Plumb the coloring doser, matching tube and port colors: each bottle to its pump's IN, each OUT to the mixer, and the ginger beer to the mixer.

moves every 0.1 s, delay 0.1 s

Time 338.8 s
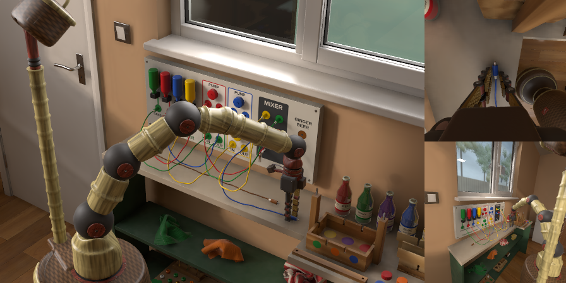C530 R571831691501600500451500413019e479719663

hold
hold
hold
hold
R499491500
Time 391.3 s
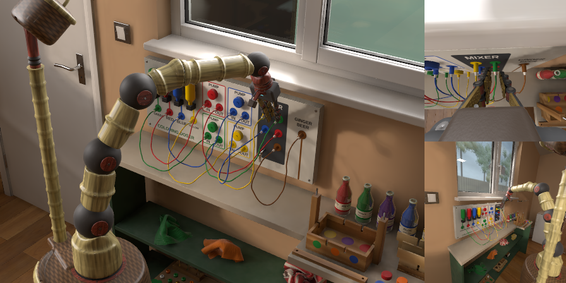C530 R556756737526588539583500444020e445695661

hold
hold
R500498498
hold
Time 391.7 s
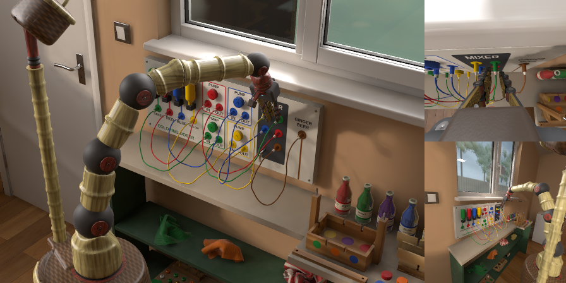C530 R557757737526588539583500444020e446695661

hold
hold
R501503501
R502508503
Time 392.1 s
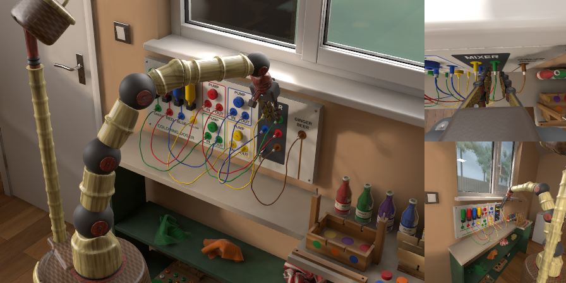C530 R557757737526588539583500444020e446696661

R502511503500501500500
R502509503
R502507502
R502506502
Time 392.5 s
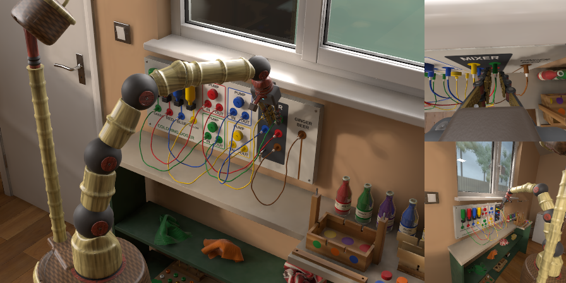C530 R558762739527588538582500443020e447697662

R501504501
hold
hold
R499497498501500500480
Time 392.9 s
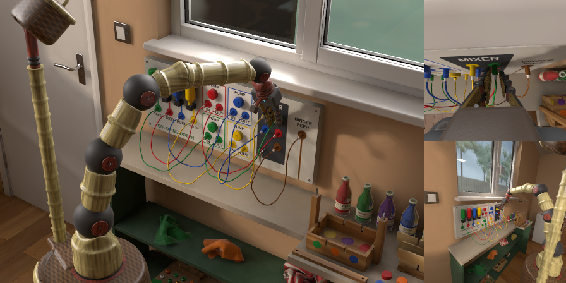C530 R559763740527588538582500443020e448697663

hold
hold
hold
hold
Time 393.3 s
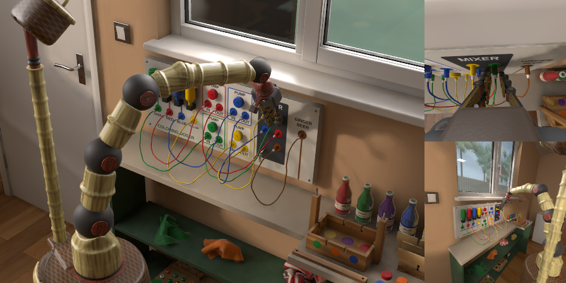C530 R559763740527588539582500443018e448697662

R499499499
hold
hold
hold
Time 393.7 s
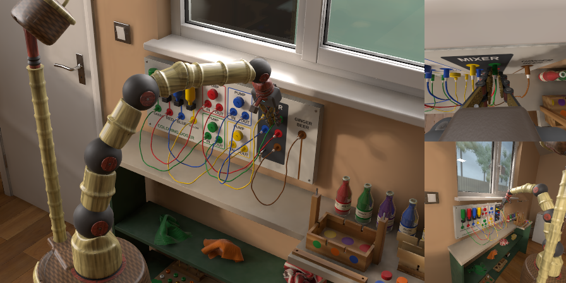C530 R558763740527588539582500443013e448697662

hold
hold
hold
hold
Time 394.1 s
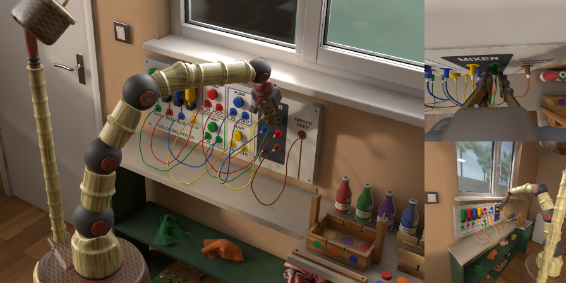C530 R558763740527588539582500443012e448697662

R500498500499498500500
R501498501
R503498503500498501500
R504498506502499502500
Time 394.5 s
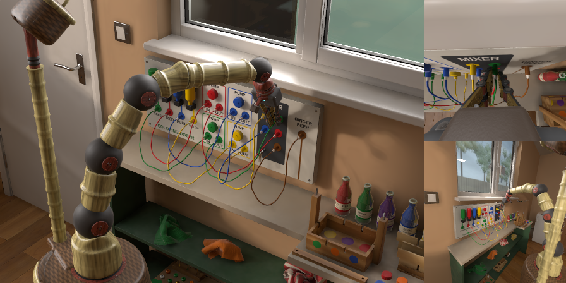C530 R559763740525589539583501445012e449698663

R507498509503500503500
R509499512504500503500
R509499512506501504500
R509499511506501503500
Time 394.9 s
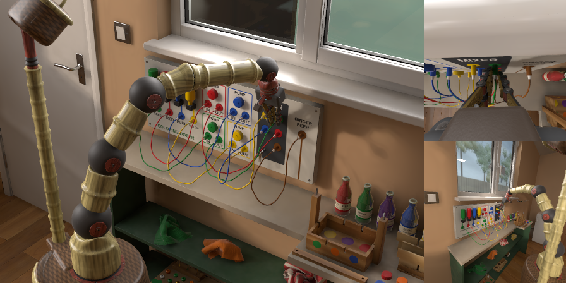C530 R559762740517590541583509446012e455701665

R506500507505501501500
R503500503
R501499501
R500499500
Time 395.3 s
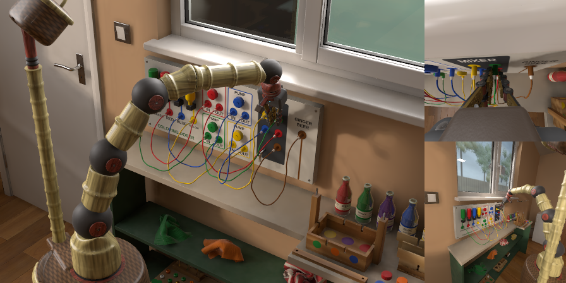C530 R559763740515588544583513446012e455700664

hold
hold
R501499500501501499510
R501499500501501499507
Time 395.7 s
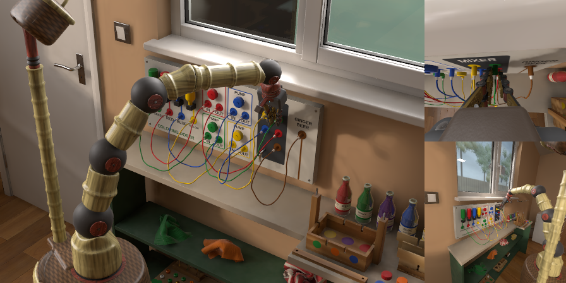C530 R559763740516588544583513446012e454699663

hold
hold
hold
hold
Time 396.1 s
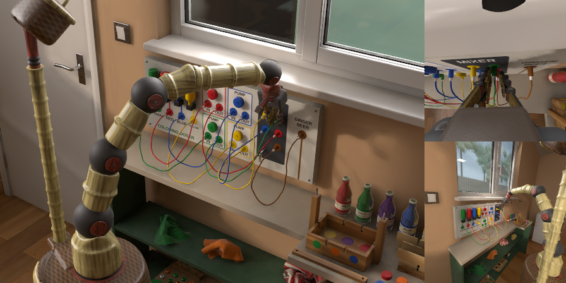C530 R560763740516588545583512445019e454699663

R496493495
R493489490
R492483482499499500540
R492478474498499499540
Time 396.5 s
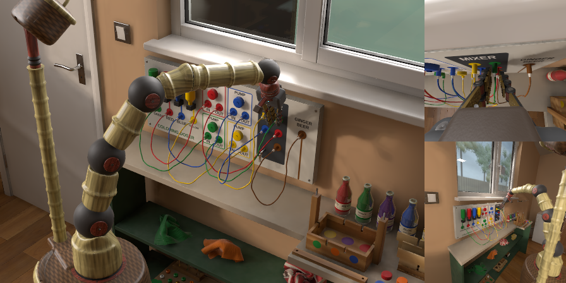C530 R557759736517588545583512445019e451697661

R497475467497498499540
R503475462495497498540
R509478461493496498540
R511482465492496498540
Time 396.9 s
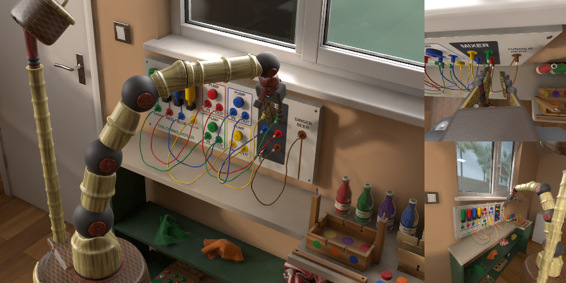C530 R558749721517590539585506448030e449695656

R509485471493496498540
R506488479495497498500
R503492486
hold
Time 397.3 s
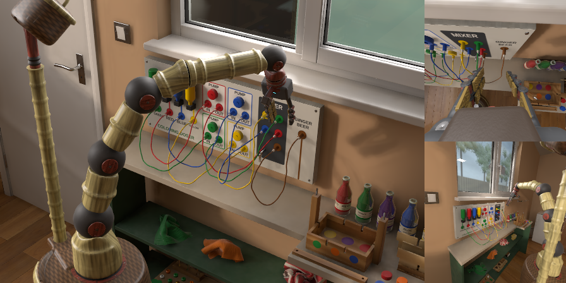C530 R561745712518592534588501452065e450696655

R500498499499500500500
hold
hold
hold
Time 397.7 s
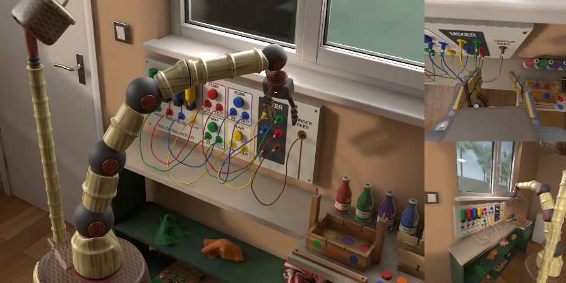C530 R562745712518593533588500452070e451696655

hold
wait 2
R498499499
hold
R498498499
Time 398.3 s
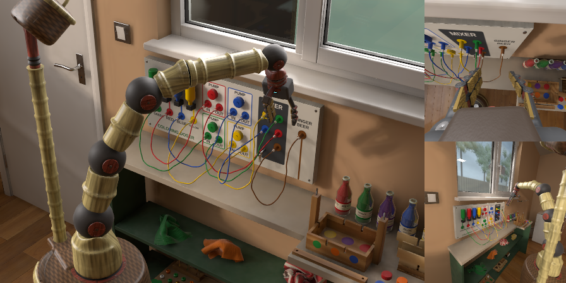C530 R561745712518593533588500452070e451696655

hold
R499498500
R499498499500500500540
R497498496500500500540
R494497493500500500540
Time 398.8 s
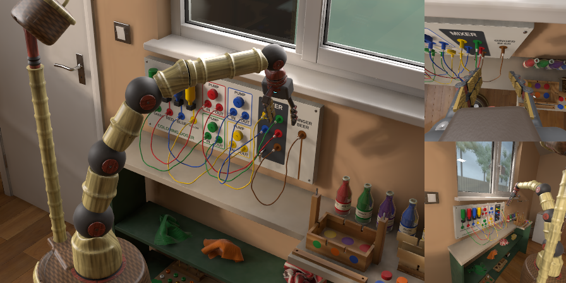C530 R561745711518593533588500452070e450696655

R493496491500500499540
R493496491500500499540
R493496492500500500540
R495497493500500501540
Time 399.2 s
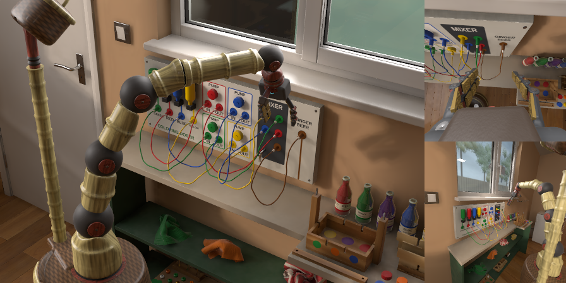C530 R558744708519593533588500452093e447694653

R497498495500500500539
R498499497500500500500
hold
hold
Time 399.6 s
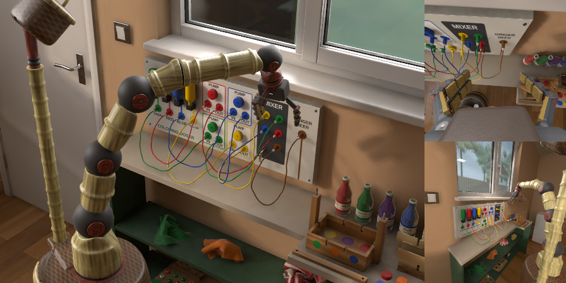C530 R558744706518593533588500452128e446694653

hold
hold
hold
hold
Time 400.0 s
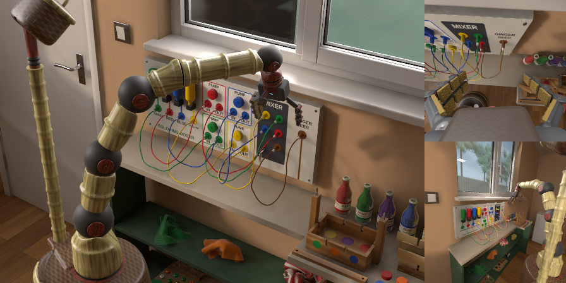C530 R558744707518593533588500452132e446694653

hold
hold
hold
hold
